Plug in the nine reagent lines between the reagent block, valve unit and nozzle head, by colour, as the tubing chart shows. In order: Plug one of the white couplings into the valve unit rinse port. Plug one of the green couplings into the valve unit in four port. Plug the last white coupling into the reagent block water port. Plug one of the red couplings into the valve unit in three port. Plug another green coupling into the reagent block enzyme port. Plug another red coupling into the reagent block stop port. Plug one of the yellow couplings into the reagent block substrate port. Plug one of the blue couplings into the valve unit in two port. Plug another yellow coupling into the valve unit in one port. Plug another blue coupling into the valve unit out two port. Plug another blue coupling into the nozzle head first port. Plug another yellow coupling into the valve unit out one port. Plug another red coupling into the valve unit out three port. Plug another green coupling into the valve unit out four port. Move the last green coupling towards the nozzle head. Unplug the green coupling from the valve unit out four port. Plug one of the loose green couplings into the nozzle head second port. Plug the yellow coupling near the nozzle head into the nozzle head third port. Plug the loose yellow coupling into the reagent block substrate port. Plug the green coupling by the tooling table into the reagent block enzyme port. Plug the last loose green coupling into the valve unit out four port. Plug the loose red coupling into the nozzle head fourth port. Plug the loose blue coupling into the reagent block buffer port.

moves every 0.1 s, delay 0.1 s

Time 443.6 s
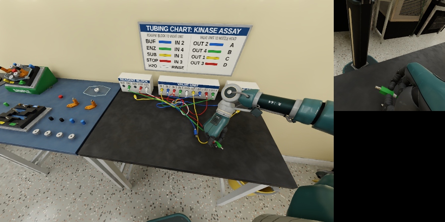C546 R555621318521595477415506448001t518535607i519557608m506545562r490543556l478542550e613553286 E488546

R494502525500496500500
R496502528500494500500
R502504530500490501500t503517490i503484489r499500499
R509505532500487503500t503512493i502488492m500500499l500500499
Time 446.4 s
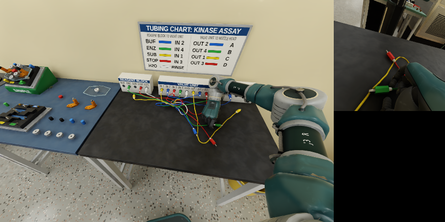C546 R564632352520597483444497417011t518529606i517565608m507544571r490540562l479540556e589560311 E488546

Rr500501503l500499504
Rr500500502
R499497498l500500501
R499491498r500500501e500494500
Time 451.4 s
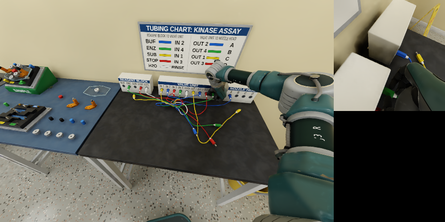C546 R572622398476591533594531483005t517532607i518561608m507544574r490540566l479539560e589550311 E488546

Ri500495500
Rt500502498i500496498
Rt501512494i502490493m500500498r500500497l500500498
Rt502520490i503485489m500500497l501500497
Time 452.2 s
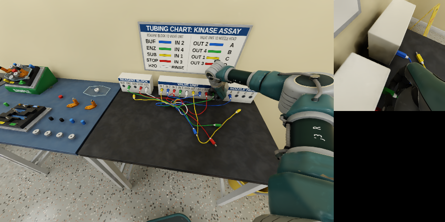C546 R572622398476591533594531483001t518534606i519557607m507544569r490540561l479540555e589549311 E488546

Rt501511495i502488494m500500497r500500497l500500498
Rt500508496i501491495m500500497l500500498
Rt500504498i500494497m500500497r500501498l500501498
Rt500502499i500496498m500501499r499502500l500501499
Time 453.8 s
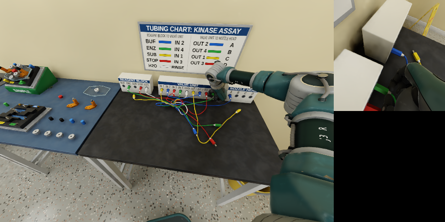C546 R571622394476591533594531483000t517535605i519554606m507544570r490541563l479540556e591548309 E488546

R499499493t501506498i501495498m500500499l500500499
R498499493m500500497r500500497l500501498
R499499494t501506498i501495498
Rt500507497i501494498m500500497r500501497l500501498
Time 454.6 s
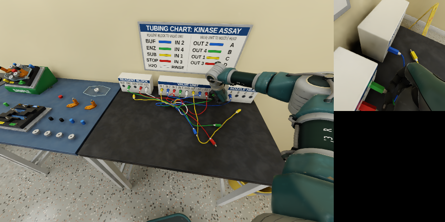C546 R571622392476591533594531483000t519538606i520552607m507544566r490542559l478541553e593548308 E488546

Rt500511494m500500501
Rt499510494i499492495
Rt500511494i501491495
Ri502490494
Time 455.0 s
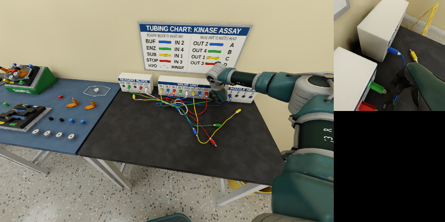C546 R571622392476591533594531483000t518538606i520551607m507544567r490542559l478541553e593548308 E488546

Rt501512493
Rt501513493i502489493
Rt501514492i502488493
Ri503488492m500500499
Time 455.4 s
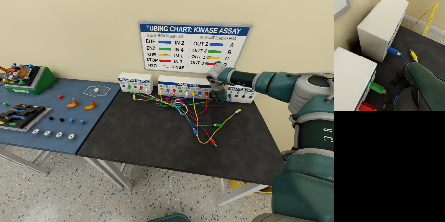C546 R571622392476591533594531483000t518538607i519551607m507544567r490542559l478541553e593548308 E488546

Rt502515491i503487491
Rt502516490i503486491
Ri503486490
Rt502517489i503485490l500500499
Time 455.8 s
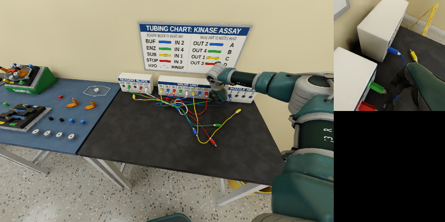C546 R571622392476591533594531483000t518538607i519551608m507544566r490542559l478541553e593548308 E488546

Ri503485489m500501499
Rt502518488i503484489r500501499
Rt502519488i503484488
Rt502519487m500500499
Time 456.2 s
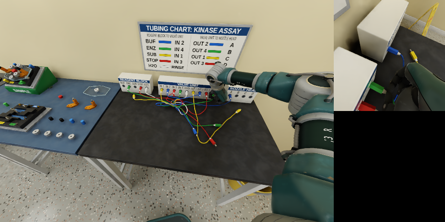C546 R571622392476591533594531483000t518539607i520551608m507545565r490543558l478541552e593548308 E488546

Rt503520487i504483487r500500499
Rt503521486l500501499
Ri504482486
Rt503522485m500500499
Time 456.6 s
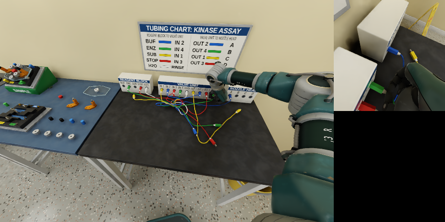C546 R571622392476591533594531483000t518539607i519551608m507545564r490542557l478542552e593548308 E488546

Rt503522484i505481485r499501499
hold
hold
R499500499
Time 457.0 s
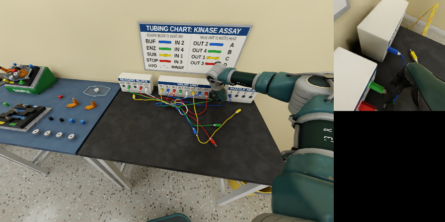C546 R571622392476591533594531483000t518539607i519551608m507545563r489543556l478542551e593548308 E488546

R499500500
hold
Rt503519487i504483488m500501499r500500499l500500499
Rt502515491i503487491m500501498r500501498
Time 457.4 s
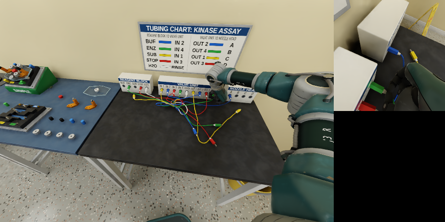C546 R571622392476591533594531483000t518539607i519551608m507545563r489543556l478542551e592548309 E488546

Rt501512493i502489493
Rt501513492r500500499
Rt501510493i502492494m500499502r500499501l501500501
Rt500501497i500503498m500498507r500499503l501499504
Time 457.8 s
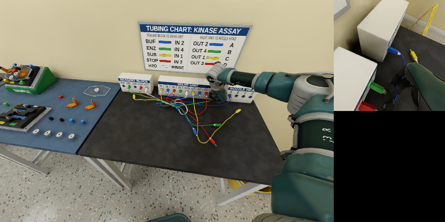C546 R571622392476591533594531483000t518538607i519551608m507545562r490543555l478542551e592548309 E488546

Rt500493499i499511499m500496509r500499507l501497506
Rt500490501i499513500m499499509r500498507l501498505
Rt500489502i498511501m499501506
Rt500495501i499504501l500500502
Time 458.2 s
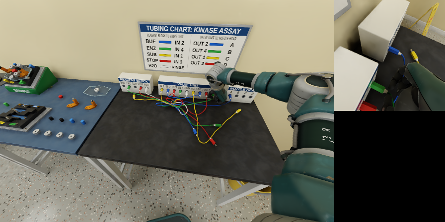C546 R571622392476591533594531483009t518530607i518564607m506543573r490541563l479539557e592548308 E488546

Rt500499500r500500502l500500502
Rm500500501r500500502
Rr500500502l501500502
hold
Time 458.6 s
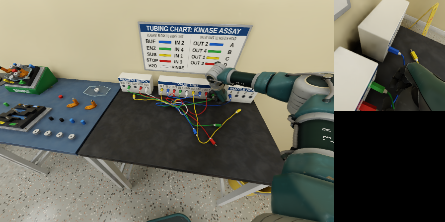C546 R571622392476591533594531483011t518529607i518565608m506543574r490541565l478539559e592548308 E488546

Rr500499501
R499498499
R500492495
R501485491
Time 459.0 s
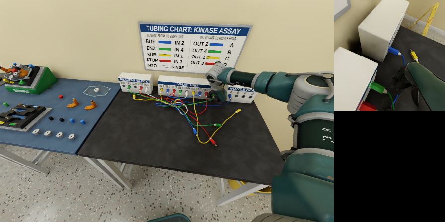C546 R571621392476591533594531483011t518529607i518565608m506543574r490540566l479539560e593547308 E488546

R498477488500500496500
R493472487500500491500
R489471488500500488500
R489474490499500488500
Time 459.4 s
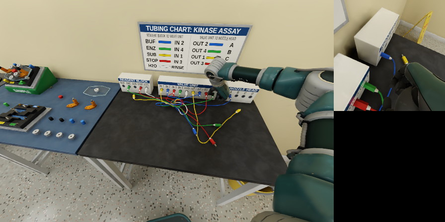C546 R569611387486593533596521483010t518529607i518565608m506543574r490540566l479539560e593542307 E488546

R492483493499500492500
hold
hold
hold
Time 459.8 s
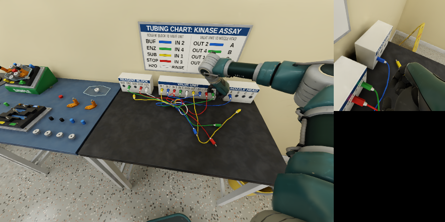C546 R568607386492594533598514483010t518529607i518565608m506543574r490540566l479539560e592540308 E488546

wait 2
Ri500500501
Rt500496507i498506509
Rt500482515i497521516
Rt500469516i497533514
Rt501466509i500528506
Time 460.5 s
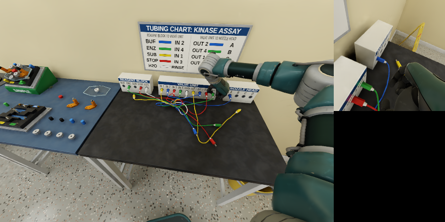C546 R568607386492594533598514483029t518517619i515581622m506544574r490540566l479539560e592540308 E488546

Rt498477501
Rt497490498i501507498
Rt497497499
hold
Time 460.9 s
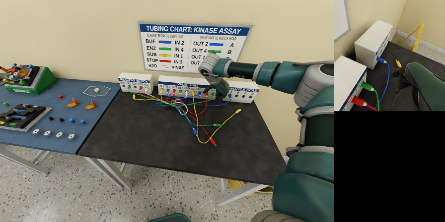C546 R568607386492594533598514483069t516489623i515604624m506544574r490540566l479539560e592540308 E488546

Rt500508501i500491501
Rt500514501i500485502
Rt500515501i500484501
Rt500512500i500486500
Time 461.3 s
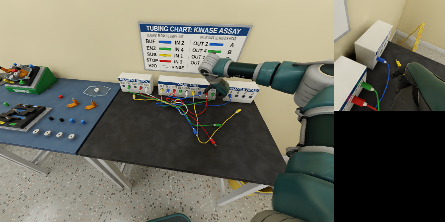C546 R568607386492594533598514483054t515499624i515593625m506544574r490540566l479539560e592540308 E488546

Rt500513500i500488500
Rt500513500i500487500
Rt500512500i500488500
Rt500510500i500488500
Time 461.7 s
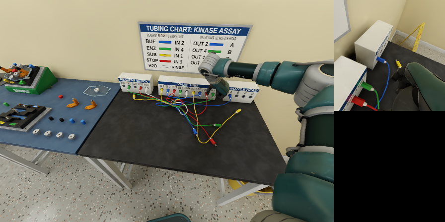C546 R568607386492594533598514483030t515515625i515576625m506544574r490540566l479539560e592540308 E488546

Rt500509500i500495500
Rt500508500i500495500
Rt500503499i500494499
Rt501515496i502481495m500500497r500500498l500500498
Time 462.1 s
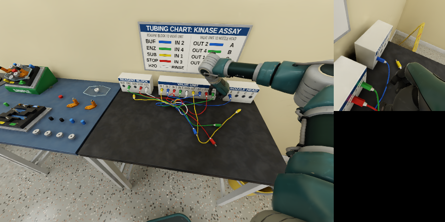C546 R568607386492594533598514483015t515525625i515568625m506543574r490540566l479539560e592540308 E488546

Rt500503499i500497499m501500500r500501500l500500499
Rt501512497i501492497m500500498r500500498l500500499
Rt500494502i499510503m500500502r500500501l500500501
hold
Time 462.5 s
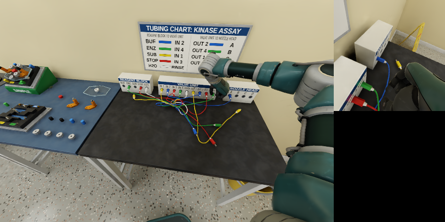C546 R568607386492594533598514483000t516535622i516557622m507544573r490540565l478539558e592540308 E488546

Rt499492502
hold
hold
hold
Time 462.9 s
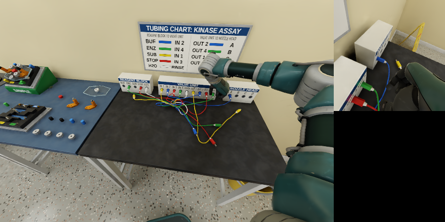C546 R568607386492594533598514483013t515527624i516566626m506544575r490540566l478539559e592540308 E488546

hold
R500500500
R504505507501500501500
R509510515501499502500
R512514520502499502500
R510514519502499502500
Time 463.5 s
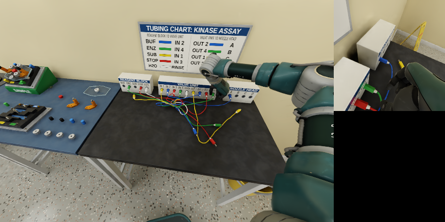C546 R571610390490594533597516484013t515527624i516566626m506544575r490540566l478539559e590543309 E488546

R505513514
R501512509
R499512506
R498510504
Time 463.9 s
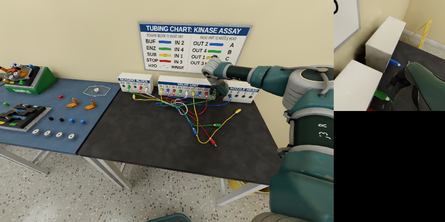C546 R573616396489593534597517485013t515527624i516566626m506544575r490540566l478539559e587546312 E488546

R499505502
hold
R499499499
hold
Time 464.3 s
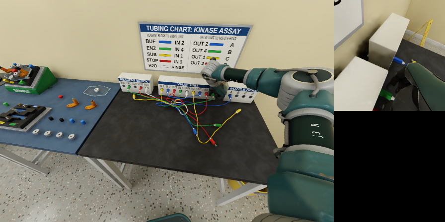C546 R573618398489593535597517485013t515527624i516566626m506544575r490540566l478539559e587547312 E488546

Rt500503500i500497500
Rt500505500i500495500
Ri500495500
Rt500504500i500494500
Rt500504500i500494500
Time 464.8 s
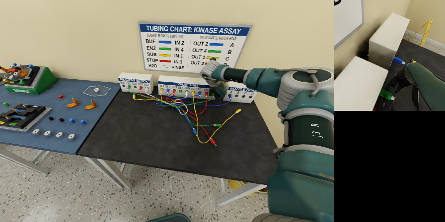C546 R573618398489593535597517485006t515532624i516561626m506544575r490540566l478539559e587547312 E488546

Ri501494500
Rt500506498i501492497
Rt502520492i504478490m500500497r500500498l501500498
Rt504533484i507467481r500500497
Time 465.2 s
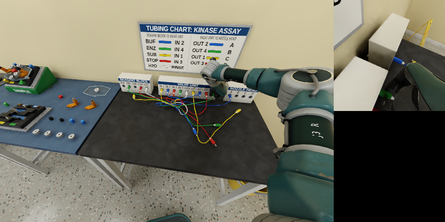C546 R573618398489593535597517485003t515533624i516558626m506544574r490540566l478539559e587547312 E488546

Rt505536481i508465479m500500497l501501497
Ri508465479m500500497r500500497
Rt504535482m500500497r500500497l501500498
Rt504534483i508464479m500500497r500500497l500500498
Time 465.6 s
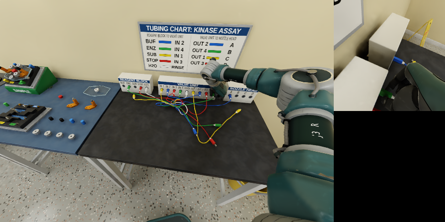C546 R573618398489593534597517485000t516536623i516557625m506544570r490540562l479540556e587547312 E488546

Rm500500497r500500497l500500498
hold
R499499498m500500497r500501497l500501498
R499499497
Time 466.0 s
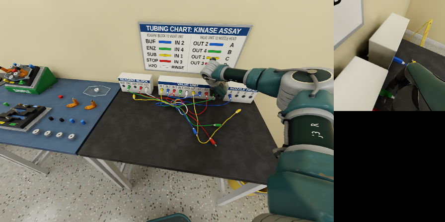C546 R573618398489593535597517485000t515536623i516557625m507544567r490540559l479540554e587547312 E488546

R499499495m500500497l500501498
R499499493
R499499492m500501498r500501499l500501499
hold
